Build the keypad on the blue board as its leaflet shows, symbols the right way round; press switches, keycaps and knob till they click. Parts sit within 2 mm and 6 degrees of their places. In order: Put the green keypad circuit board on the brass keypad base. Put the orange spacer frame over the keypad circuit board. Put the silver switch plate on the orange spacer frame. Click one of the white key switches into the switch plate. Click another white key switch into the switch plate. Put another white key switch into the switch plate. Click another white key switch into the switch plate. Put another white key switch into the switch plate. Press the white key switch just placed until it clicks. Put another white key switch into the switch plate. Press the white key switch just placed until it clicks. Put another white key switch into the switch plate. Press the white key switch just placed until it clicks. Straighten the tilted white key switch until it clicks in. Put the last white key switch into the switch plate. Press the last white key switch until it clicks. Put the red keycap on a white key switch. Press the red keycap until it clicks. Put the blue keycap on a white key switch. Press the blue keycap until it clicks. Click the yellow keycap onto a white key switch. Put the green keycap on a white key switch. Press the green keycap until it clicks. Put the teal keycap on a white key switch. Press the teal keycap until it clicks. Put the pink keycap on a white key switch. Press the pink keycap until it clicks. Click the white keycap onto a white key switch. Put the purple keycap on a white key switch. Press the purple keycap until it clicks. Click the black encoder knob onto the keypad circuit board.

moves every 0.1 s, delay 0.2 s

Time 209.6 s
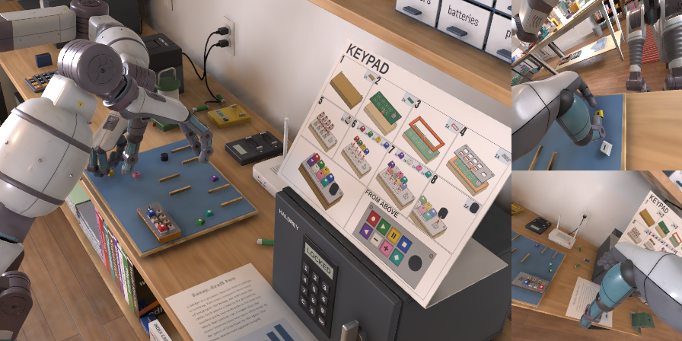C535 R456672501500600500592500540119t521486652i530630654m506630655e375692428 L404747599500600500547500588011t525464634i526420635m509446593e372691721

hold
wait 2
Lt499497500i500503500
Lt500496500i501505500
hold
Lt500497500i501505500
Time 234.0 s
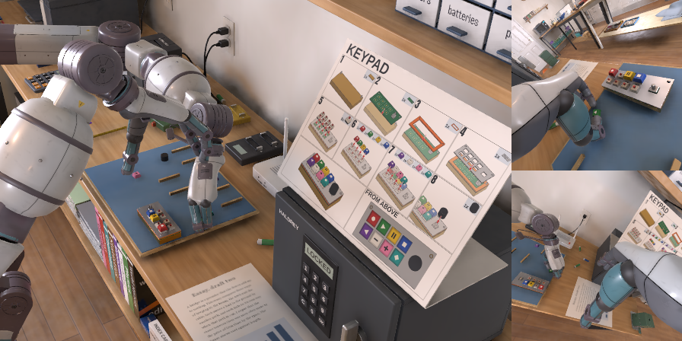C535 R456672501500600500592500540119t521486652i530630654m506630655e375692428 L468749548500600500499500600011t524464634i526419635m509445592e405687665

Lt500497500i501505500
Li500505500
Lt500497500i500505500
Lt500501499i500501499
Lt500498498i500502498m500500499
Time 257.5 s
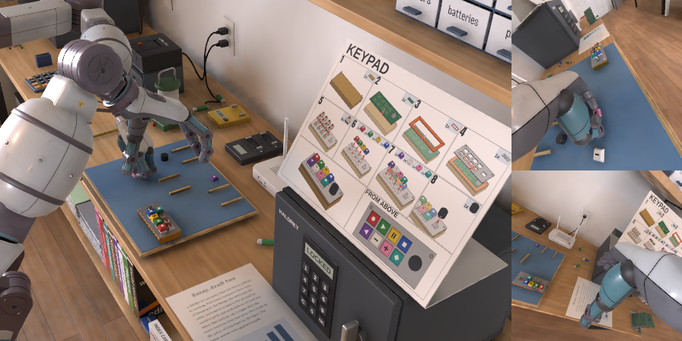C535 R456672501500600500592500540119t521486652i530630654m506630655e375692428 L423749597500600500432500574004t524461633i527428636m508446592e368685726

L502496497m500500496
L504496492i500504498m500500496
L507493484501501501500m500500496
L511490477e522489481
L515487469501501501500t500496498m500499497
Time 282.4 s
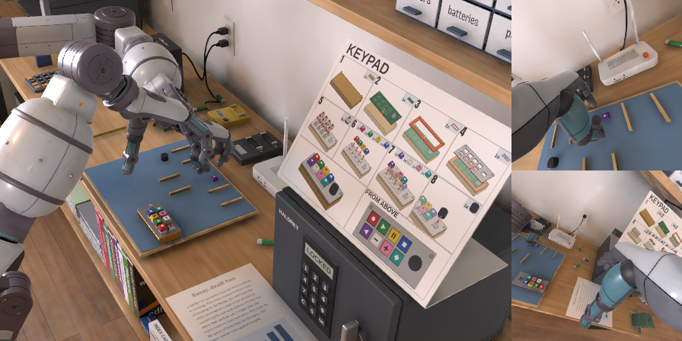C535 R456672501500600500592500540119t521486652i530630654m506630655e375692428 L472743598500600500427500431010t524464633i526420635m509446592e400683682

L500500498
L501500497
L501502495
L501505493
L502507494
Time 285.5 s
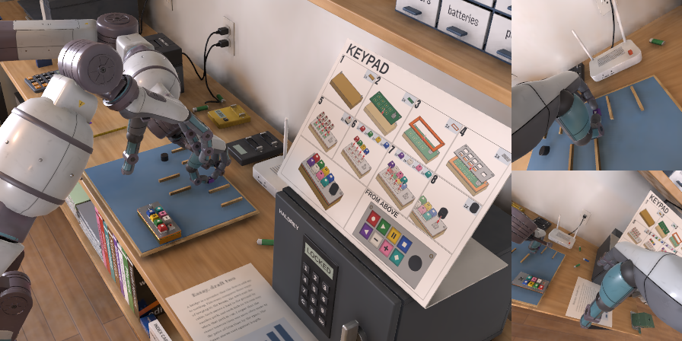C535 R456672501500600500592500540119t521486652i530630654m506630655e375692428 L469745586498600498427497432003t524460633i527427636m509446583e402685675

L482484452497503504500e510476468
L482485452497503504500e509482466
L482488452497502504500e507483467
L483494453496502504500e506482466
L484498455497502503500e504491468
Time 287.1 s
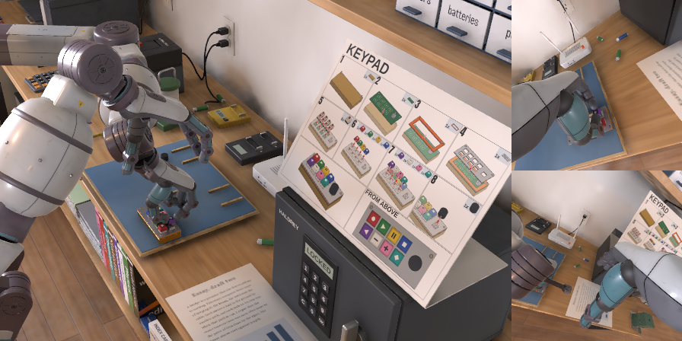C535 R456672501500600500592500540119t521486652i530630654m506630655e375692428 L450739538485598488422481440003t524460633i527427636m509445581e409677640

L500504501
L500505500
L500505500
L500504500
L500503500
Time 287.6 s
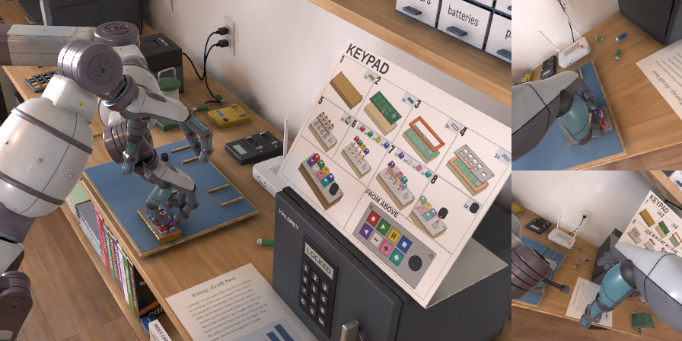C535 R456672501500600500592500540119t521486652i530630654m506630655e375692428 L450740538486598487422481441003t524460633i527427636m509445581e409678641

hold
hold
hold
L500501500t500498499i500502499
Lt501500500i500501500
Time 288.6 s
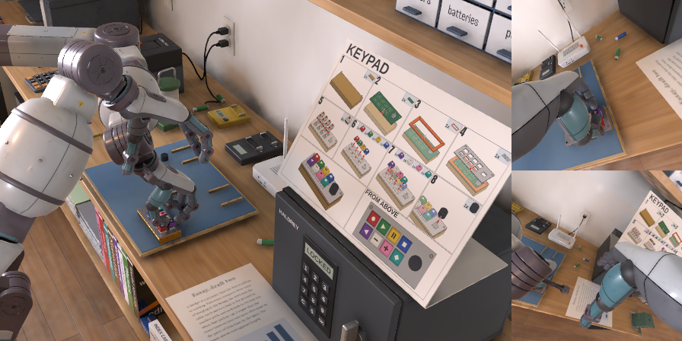C535 R456672501500600500592500540119t521486652i530630654m506630655e375692428 L450741538486598487422481441004t524461633i527427636m509445581e409678641

L507495505508500491500t500501500m500501509
L507495505508500491500m500500507e500482492
L505497504506500493500m500500505
L503498501503500496500
hold
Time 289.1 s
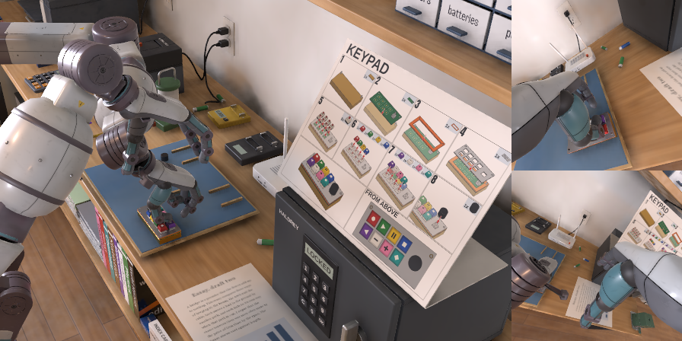C535 R456672501500600500592500540119t521486652i530630654m506630655e375692428 L453739540496600497420495440009t524463633i526420636m509446590e409673638

Lm500500501
hold
L500501500
L500503500
L500506500
L500507500
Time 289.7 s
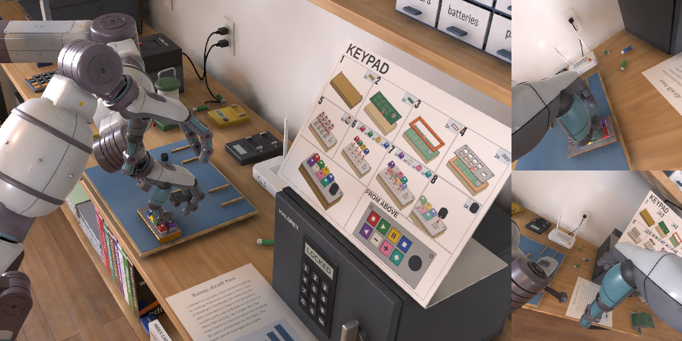C535 R456672501500600500592500540119t521486652i530630654m506630655e375692428 L454738541500600500420500440010t524463633i526420636m509446593e409671636

L500508500
L500508501
L500508501e500512501
L501507501t501501502e500512501
Lt500501503
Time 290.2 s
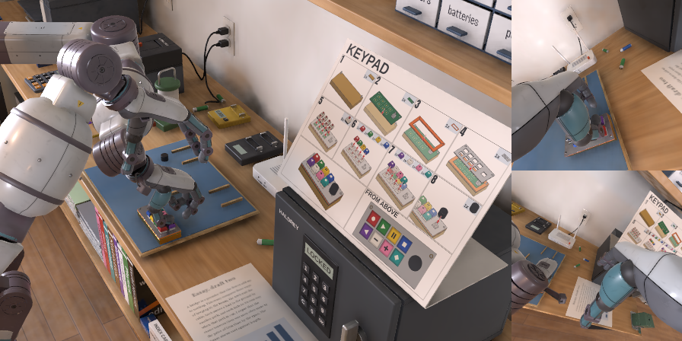C535 R455671501500600500592500540119t521486652i530630654m506630655e375692428 L454741540500600499420500440009t524462631i526420636m509446593e409673637

hold
L501507501t501501504
L501507501t501504504i500498499
L501504501t501506504
L501500501t501507505
L501497500t500507504
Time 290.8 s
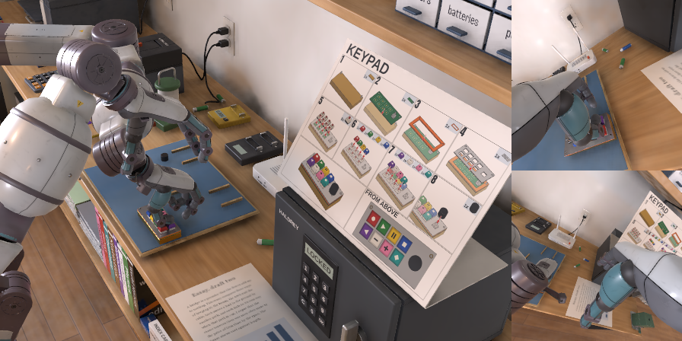C535 R455671501500600500592500540119t521486652i530630654m506630655e375692428 L454741540500600499420499440008t524462632i526420636m509446593e409676637

L500495500t500506503
L498495504501504500500
L498495511501509500500t500500499
L497494523500517499500t500497498e497489539
L495493533499525500500e493486559
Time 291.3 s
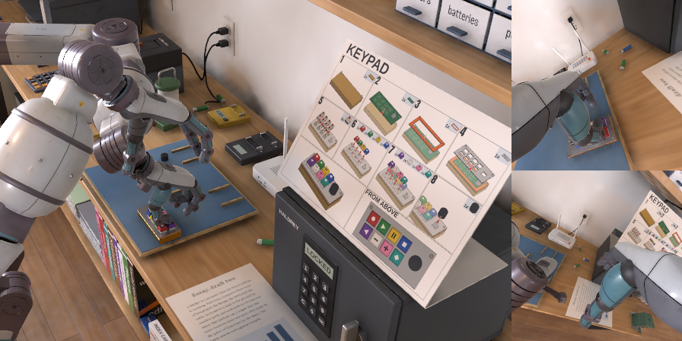C535 R456672501500600500592500540119t521486652i530630654m506630655e375692428 L454739541500600500419500442017t524469636i526418635m509446593e409674638

L493493543499533501500t500498498e486487577
L492494549499538500500t500499499e478491587
L491496552499540500500e471497588
L491499552499540501500e464501587
L491500551499540501500e460502578
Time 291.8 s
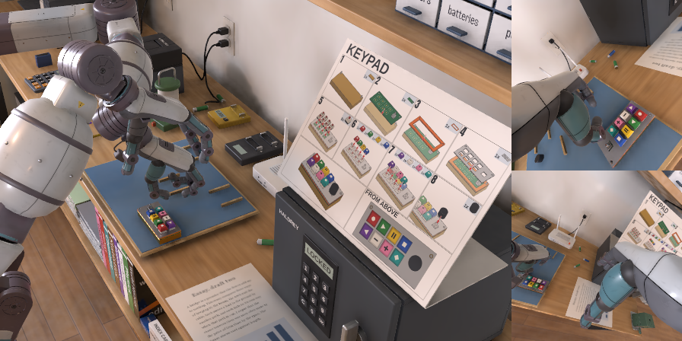C535 R456672501500600500592500540119t521486652i530630654m506630655e374692428 L452736560501600501401501488014t524466633i526418635m509446593e404668670

L492499549499539501500e458498569
L493501545498535501500e461492555
L494502541498532501500e466491542
L494504538499530501500
L495506537499528502500
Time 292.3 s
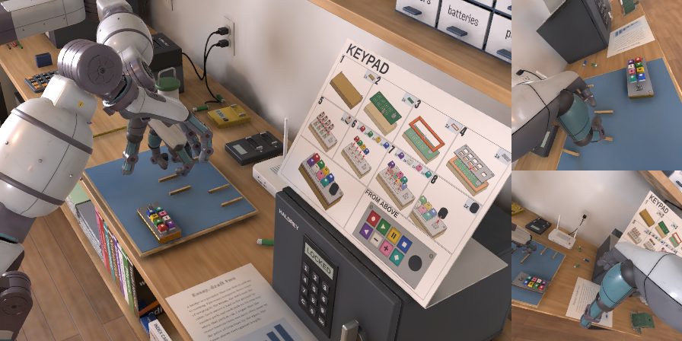C535 R456672501500600500592500540119t521486652i530630654m506630655e375692428 L447736588501600501421500561014t524466633i526418635m509446593e381665712

L495509535499527502500
L496509535499527501500e481531520
L495511535499528501500
L494512533499526502500
L496510524500519502500
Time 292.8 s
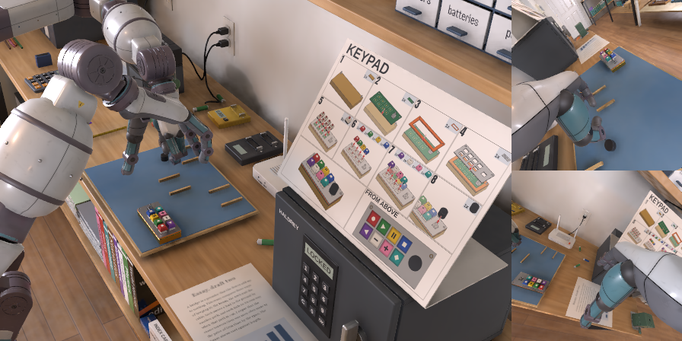C535 R456672501500600500592500540119t521486652i530630654m506630655e375692428 L444739605501600501457500590014t524466633i526418635m509446593e371672723

L498507514500511501500
L500503506500505501500
hold
hold
hold
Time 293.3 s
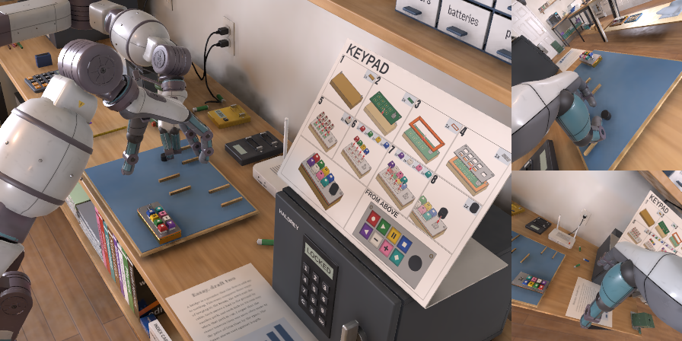C535 R456672501500600500592500540119t521486652i530630654m506630655e375692428 L442743616500600499486501599014t524466633i526418635m509446593e367683726

L499500500
L497500500
L495501501
L493503502
L493505502
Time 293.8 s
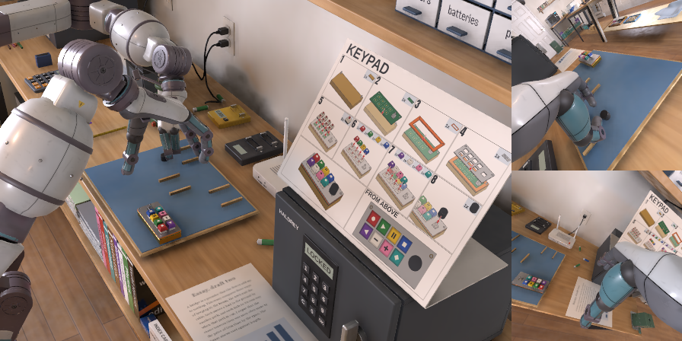C535 R456672501500600500592500540119t521486652i530630654m506630655e375692428 L442743616500600500486500599014t524466633i526418635m509446593e367682726

L494505501
L496505501e498498502
L498505501
L500504500
hold
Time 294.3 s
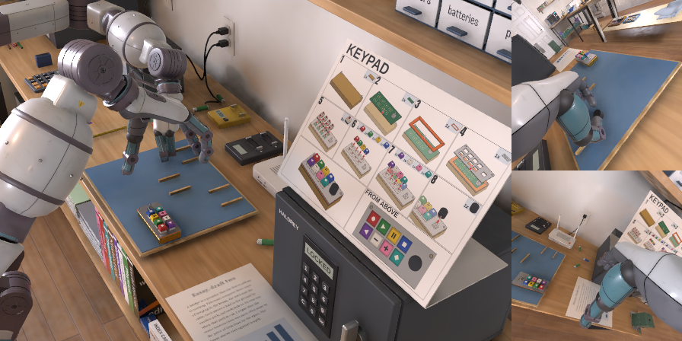C535 R456672501500600500592500540119t521486652i530630654m506630655e375692428 L439746617500600500486500599014t524466633i526418635m509446593e365683728

L500501500
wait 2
Lt500497500i500503501
Lt500495500i500504501
Li500505500
Li501505500
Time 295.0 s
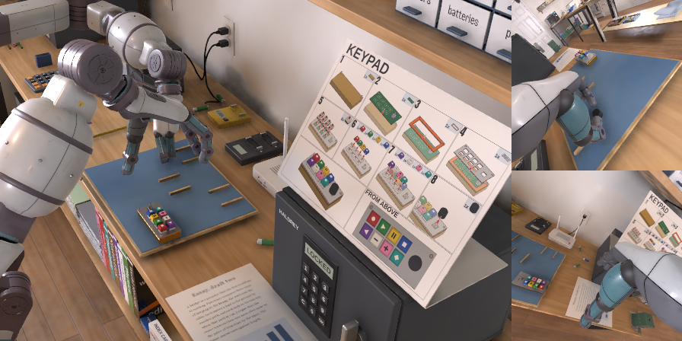C535 R456672501500600500592500540119t521486652i530630654m506630655e375692428 L439747617500600500486500599010t524464633i526421636m509446593e365683728

Li501505500
Lt500499500i501505500
Lt499497500i500505500
Lt500500499i500501499
Lt500498498i500503498m500500499
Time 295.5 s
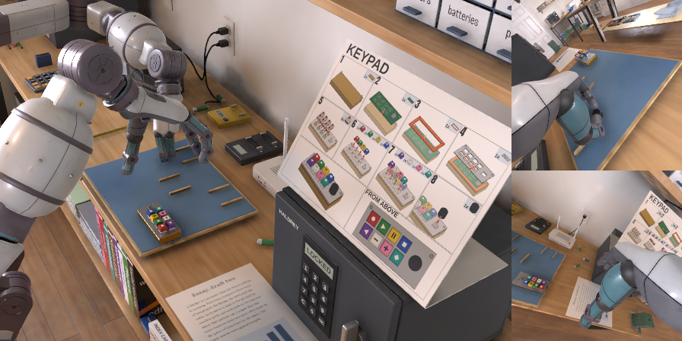C535 R456672501500600500592500540119t521486652i530630654m506630655e375692428 L439747617500600500486500599005t525461634i527426636m509446593e365683728

Lt501496497i501504497m500501496
Lt501495498i501505498
L500498500t500493498i501506498m500500496
L500497498500501500500t500493498m500500496
L500496493500504500500i501506497m500500496
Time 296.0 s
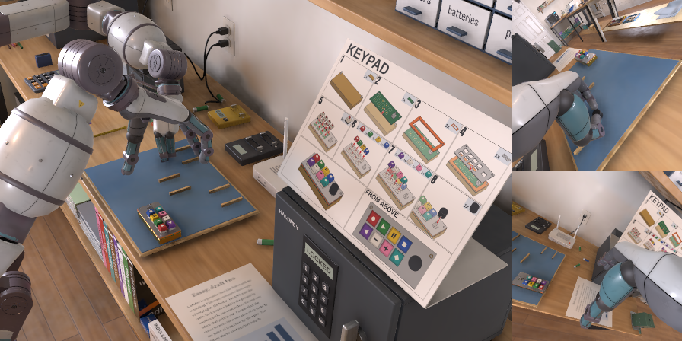C535 R456672501500600500592500540119t521486652i530630654m506630655e375692428 L439747617499600500486500599004t524462633i527427636m509447589e365683728

L500494485500508500500m500500496
L500490476500512500500
L499488466500518500500m500500496e529499473
L499486456500523500500e537497463
L499485450500526500500m500500497e541498455
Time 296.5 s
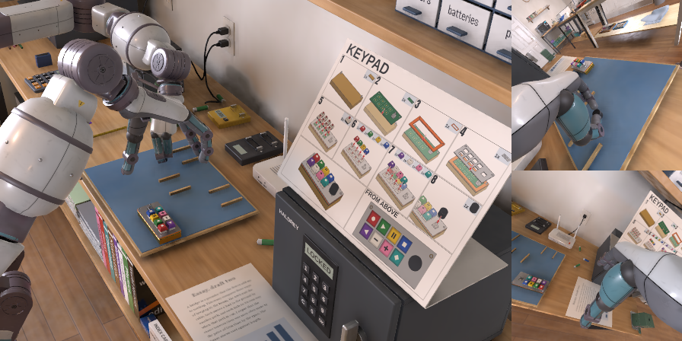C535 R456672501500600500592500540119t521486652i530630654m506630655e375692428 L438743609500600500501500600004t524461634i527427636m509446584e370684724

L499485447500527500500m500499498e542500448
L499486446500528500500e541499443
L499487446500528500500e539498438
L498491447501528500500m500499499e534498437
L498496448501527500500e529500436
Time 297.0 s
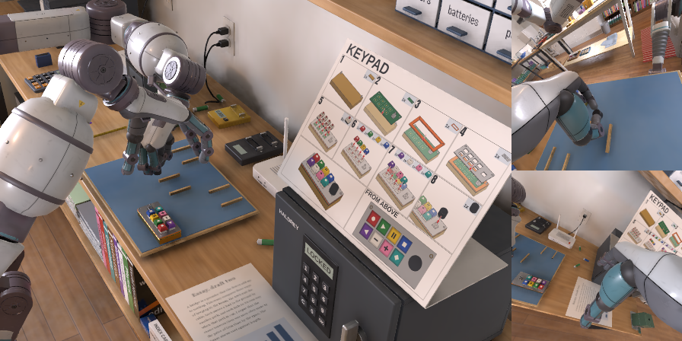C535 R456672501500600500592501540119t521486652i530630654m506630655e375692428 L438735582500600499549501587005t524461634i527427636m509445580e391683699

L499501453500524500500e523501440
L499506461500520500500e517502448
L499507472500515499500
L499505483500509499500
L500503491500505499500
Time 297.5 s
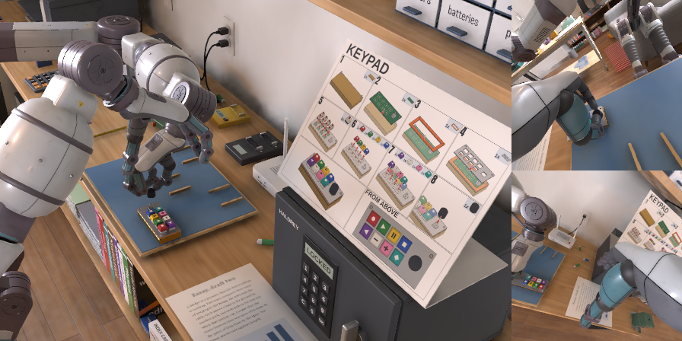C535 R456672501500600500592501540119t521486652i530630654m506630655e375692428 L436735557499600500582501557005t524461634i527427636m509444579e405683667

hold
hold
hold
L499501500501500500500
L499502500
L499504500501500500500
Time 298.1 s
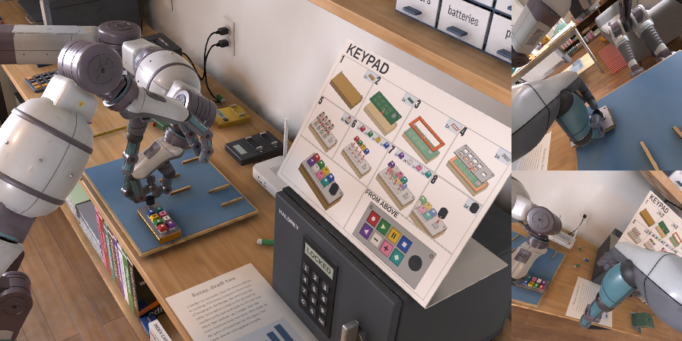C535 R456672501500600500592500540119t521486652i530630654m506630655e375692428 L436736554500600500586500552005t524461634i527427636m509444579e407684659

L500505500
L500506500
L500506500
L500505500
L500503500
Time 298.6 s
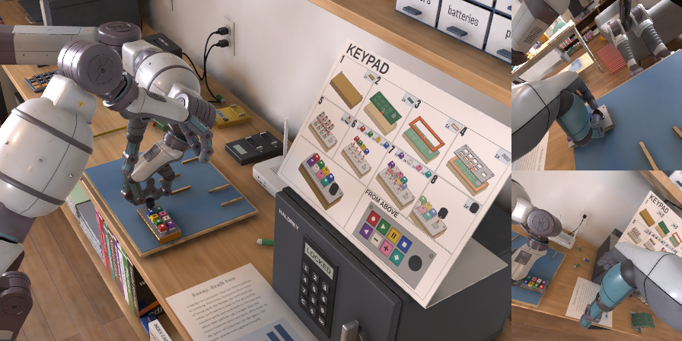C535 R456672501500600500592500540119t521486652i530630654m506630655e375692428 L436738554500600501586499552005t524461634i527427636m509444579e407685659

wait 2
L500500500
hold
Lt501492496i501507496
L500502500t502488495i502511495
L500504500i502511494
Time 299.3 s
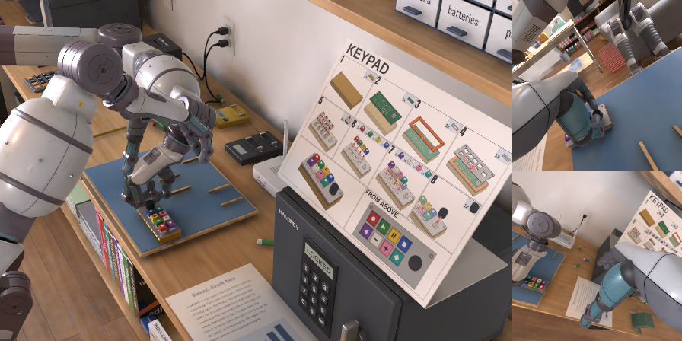C535 R456672501500600500592500540119t521486652i530630654m506630655e375692428 L436740554500600501586499552005t524461634i527427636m509444579e407686659

L500507500t502487494i503512494
L500509500i502512494e500501500
L500510500
L500511501
hold
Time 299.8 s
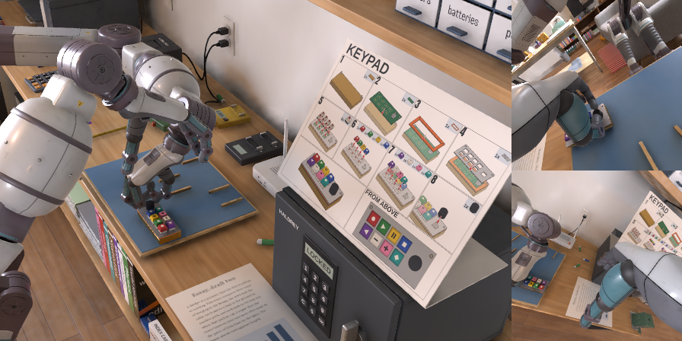C535 R455671501500600500592500540119t521486652i530630654m506630655e375692428 L436741554500600501586499552005t525462633i528427635m509444579e407686659

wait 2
L501506501t500493498i501506498
L501502501t500500501i500501500
L501500501t500501500i500499500
L501498500
L500496500t500502500i500499500
L501495500t500502500i500498500
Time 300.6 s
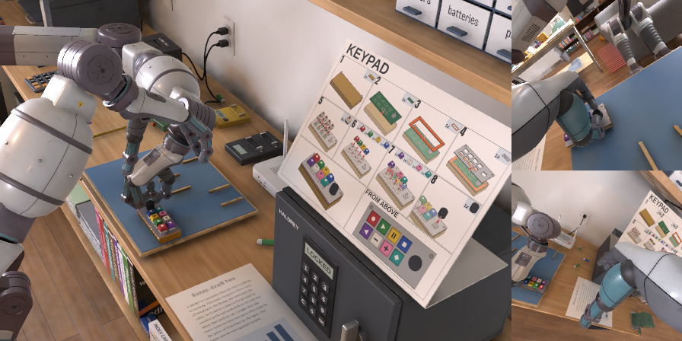C535 R456672501500600500592500540119t521486652i530630654m506630655e375692428 L436741554500600501586499552006t524462633i527427635m509444579e407686659

L506495498t500505500i499492500m500501506
L513496495t500508501i498489500m500500507
L522494491t500509500i498488500m500500507e503495481
L527492489499500500500t500511504i499488500m500500507e505491475
L521488491t500508505i499491502m500501506
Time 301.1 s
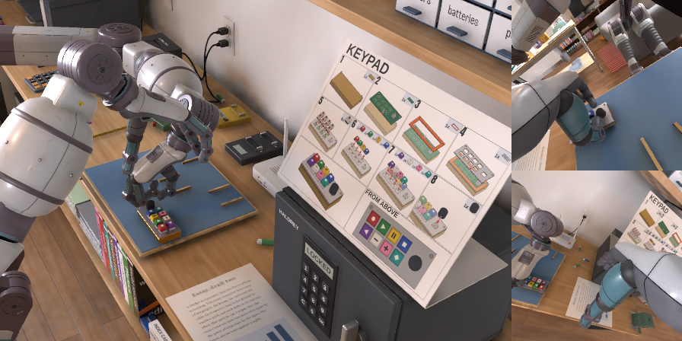C535 R456671501500600500592500540119t521486652i530630654m506630655e375692428 L439738553500600501586499552015t524468633i526420635m509445584e407685657

L511486496t500504503m500501505
L505484499t500500499
L501483500t500499497
L500482500m500500501
L500481500e500486501
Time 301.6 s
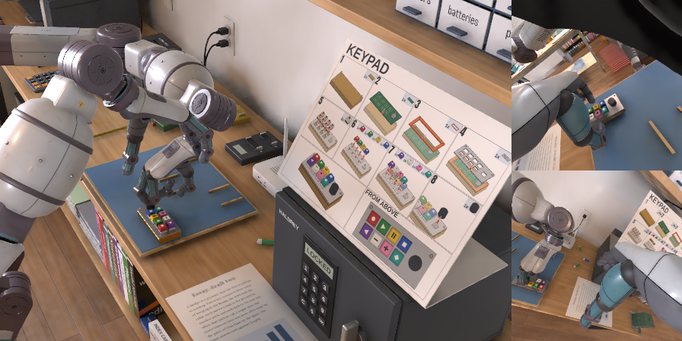C535 R456672501500600500592500540119t521486652i530630654m506630655e375692428 L448732549500600500586500552031t524478637i524407637m509446592e409681648

L500481500e501479499
L500481500e500475500
L500482500e500479499
L500482500e499486500
L500484500e499491500
